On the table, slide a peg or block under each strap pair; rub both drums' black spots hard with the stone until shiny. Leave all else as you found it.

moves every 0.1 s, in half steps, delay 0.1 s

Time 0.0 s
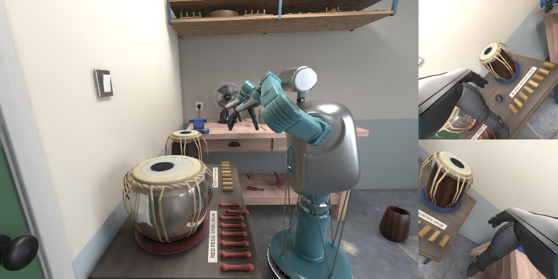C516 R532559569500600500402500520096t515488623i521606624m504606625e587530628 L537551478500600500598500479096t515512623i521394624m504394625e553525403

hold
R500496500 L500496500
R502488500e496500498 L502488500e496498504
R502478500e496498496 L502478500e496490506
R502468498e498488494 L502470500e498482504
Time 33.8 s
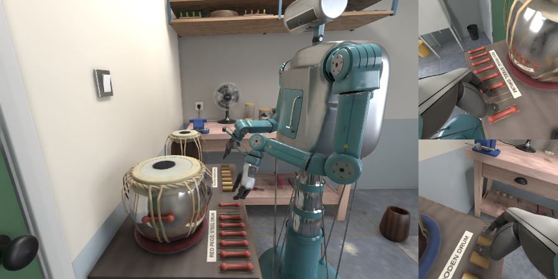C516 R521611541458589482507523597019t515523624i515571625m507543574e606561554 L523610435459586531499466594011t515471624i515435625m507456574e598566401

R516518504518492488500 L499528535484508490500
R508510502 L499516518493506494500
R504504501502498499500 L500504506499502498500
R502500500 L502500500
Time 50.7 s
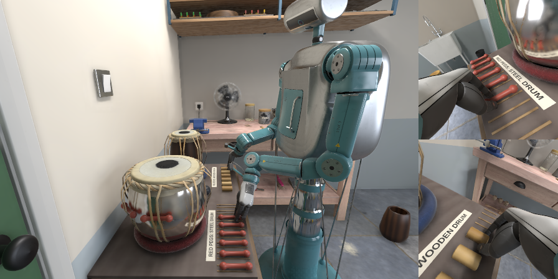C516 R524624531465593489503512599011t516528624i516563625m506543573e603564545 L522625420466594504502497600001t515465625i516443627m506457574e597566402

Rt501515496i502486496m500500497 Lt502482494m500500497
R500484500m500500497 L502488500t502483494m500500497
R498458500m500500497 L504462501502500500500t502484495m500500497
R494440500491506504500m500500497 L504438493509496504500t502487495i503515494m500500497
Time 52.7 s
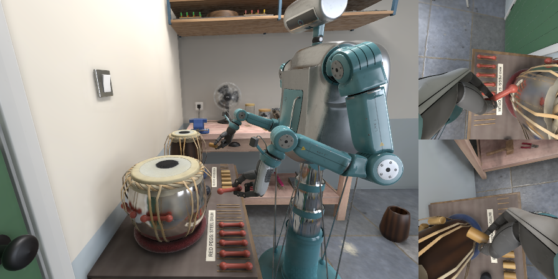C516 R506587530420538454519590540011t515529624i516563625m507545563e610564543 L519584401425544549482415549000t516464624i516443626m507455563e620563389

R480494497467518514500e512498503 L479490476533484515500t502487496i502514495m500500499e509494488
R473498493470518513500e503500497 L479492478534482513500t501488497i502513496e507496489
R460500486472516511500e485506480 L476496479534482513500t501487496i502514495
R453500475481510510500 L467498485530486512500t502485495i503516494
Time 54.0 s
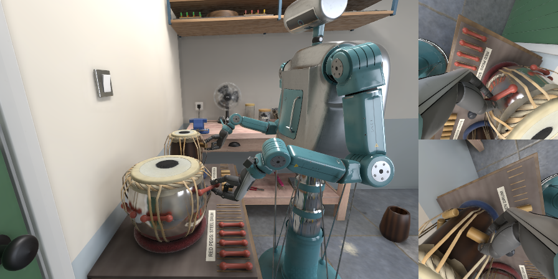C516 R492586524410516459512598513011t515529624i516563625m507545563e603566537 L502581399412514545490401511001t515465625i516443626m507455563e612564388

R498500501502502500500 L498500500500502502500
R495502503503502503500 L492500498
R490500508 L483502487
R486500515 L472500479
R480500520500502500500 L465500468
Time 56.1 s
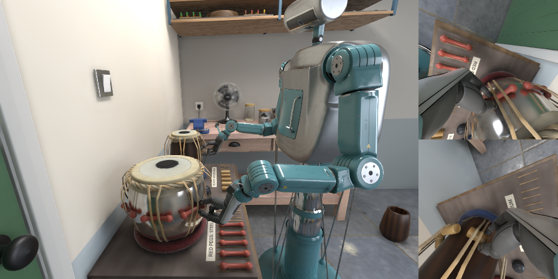C516 R486597532410516460511598514011t515529624i516563625m507545563e599565539 L490593388412513545491401511001t515465625i516442626m507455563e601563384

Re500490539
Rt501509498i501492498 Lt501495499i501505499
Rt500502500i500499500 Lt500499500i500501500
Rt500499500i500501500 Lt500501500i500499500
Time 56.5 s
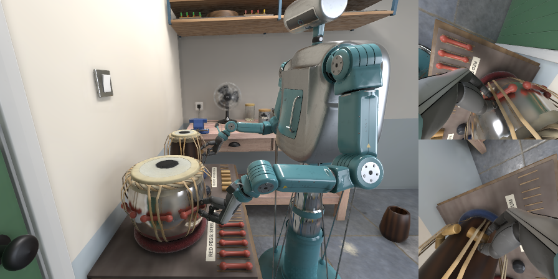C516 R486597532409516461511598514011t515528624i516564625m507545563e599564545 L490593388412513545491401511001t515465625i516441626m507455563e601563384

Rt500499500i500501500 Lt500502500
Rt500498500i500501500 Lt500502500i500498500
Rt500497500i500502500 Lt500502500i500497500
Rt500497500i500503500 Lt500506499i499494499m500501503
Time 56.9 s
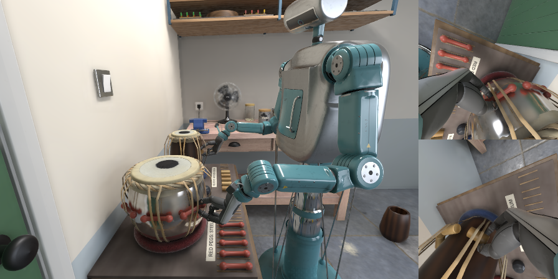C516 R486597532410516460511598514015t515526624i515566626m507545563e599564545 L490593388412513545491401511005t515467625i516439626m507455563e601563384

Lm500502504
Ri500502500m500499505 Lt500503500i500497500m500503505
Ri500502500m500498507 Lm500500506
R508500500m500498507 L506500500
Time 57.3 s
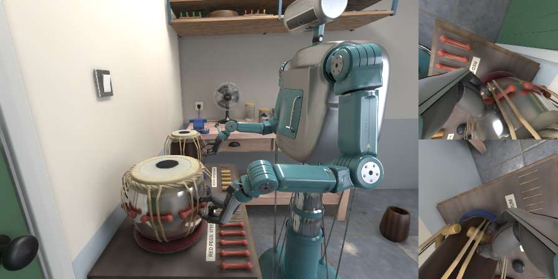C516 R486597532410516460511598514018t515524624i515569626m507543567e599564545 L490593388412513545491401511011t515472624i515434626m507458569e601563384

R528500503502500500500m500500506 L527498499498500501500m499499504
R546502489510502502500m500501505 L548494514493500504500e555500504
R557502455521506507500m500500502e566510453 L559488550483502510500m500500502e572504527
R553502421528510511500m499501502e564512413 L557484583476502512500e575502538
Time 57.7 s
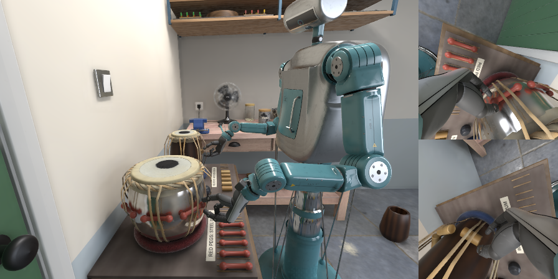C516 R494598528409517463509597521018t515524624i515570626m507543573e608565541 L499592392412513545494402517011t515472625i516435626m506457573e611563386

R534502406528512511500e545508388 L546480603472502513500e564502556
R511500408523510508500e516502405 L529480604476502512500e543504573
R486498426514504503500e486502449 L508486597485502509500e517506581
R471500453506502501500e467504483 L487494575493502504500e492506564
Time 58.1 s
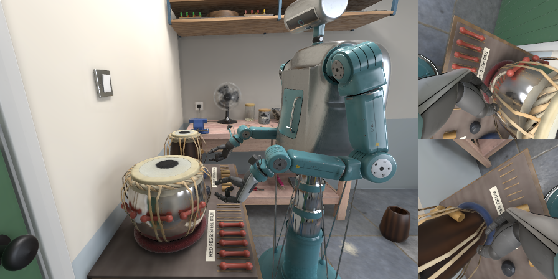C516 R498598512406517471506593535019t515524624i515570626m506544574e614566525 L505588410411513544502405532011t515472625i516435626m507457574e620564396

R462502480e459504498 L469498542e471508534
R465502501500498500500 L466500506e466506504
R480500522 L479502476500500500500e480502480
R495500536500496500500 L494502457e494500466
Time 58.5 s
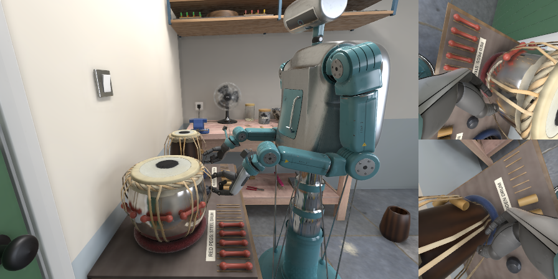C516 R491598509406517471505593536019t515524624i515570626m506544574e606566523 L500588417411513544503406534011t515472625i516435626m507457574e616565404

R502500542500494500500 L499500446e500498459
R498498549502494500500 L495498437i500499500e497496454
R492498556502494500500 L490500435i500498500e495494453
R489498557502492500500i501501500 L487500437e491494454
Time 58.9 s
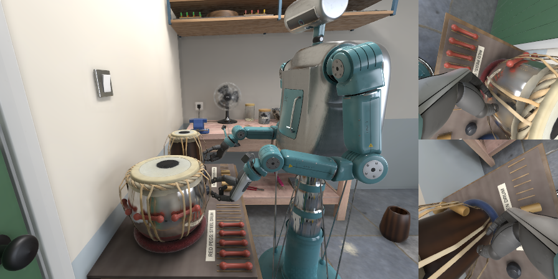C516 R492598517407517467504593535018t515524624i514570625m506544574e606566534 L500588406411513544503406534009t515472625i516439625m507457574e615565395

R488498555504492501500 L483500438i499495501e487494455
R484498556504494501500e490496532 L479500439i499494501e481496462
R481498551504494501500i501502500e490498516 L474500440e478496474
R477498548503496503500e487498509 L472500441i499493501
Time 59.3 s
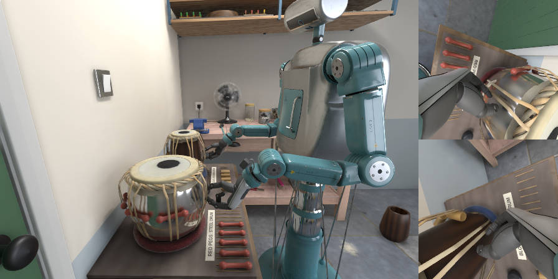C516 R490598525409517461502594535018t515524624i514569625m506544574e604565541 L496588395411513545503406534009t515472625i515438625m507457574e611564388

R477498542e486498507 L472500449
R482498530i502502501e487500503 L479500462i499493501
R488498522i502503501e491500502 L488502476i499492501
Ri502503501e495500503
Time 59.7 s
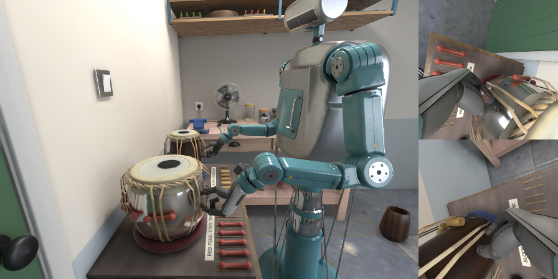C516 R487598530410516461501593536018t515524624i515569625m506544574e602565541 L492587390411513545504406534010t515472625i515437625m507457574e608563384

R496498509502500500500
Li500493501
hold
hold
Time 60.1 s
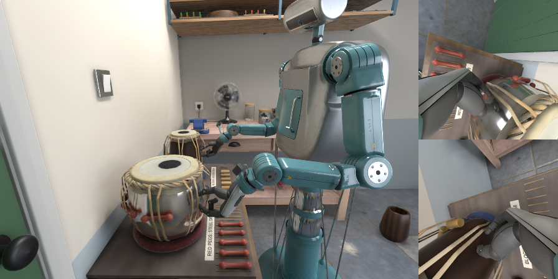C516 R486598531410516461501593536019t515524624i516571626m506544574e601565542 L491587389411512544504406534011t515472625i515434625m507457574e607563384

L504504493
Ri500501500 Li499495501
Ri499501500
R502500500
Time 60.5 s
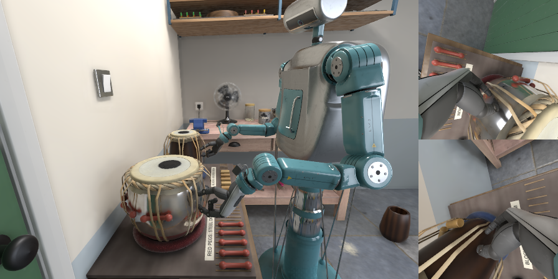C516 R486598531409516461501593536019t515524624i516571626m506544574e601565542 L492588388411513544503406534012t515472625i515432626m507457574e607563384

Li499498501
R504500499i500499500 L502500500
R525500498502500499500 L523500500498500500500i500502500
R550500496505498497500 L548500498495502497500i500503499
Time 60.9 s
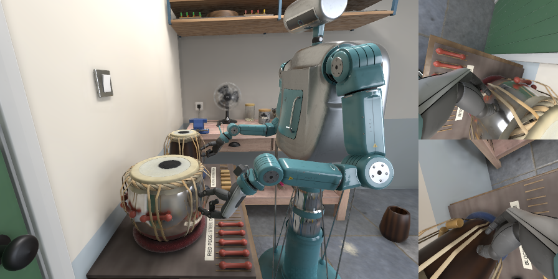C516 R487598531409517461501593537019t515524624i516571626m506544574e602565542 L492588388411513544503406535013t515472625i514430627m507457574e607563383

R555498494515492491500i499499500 L555500504485506492500i501504499
R543498492525488484500 L544498513475510485500
R532500490530484479500 L532502519470512482500i500502500
R530502489532484479500 L528504520468514481500
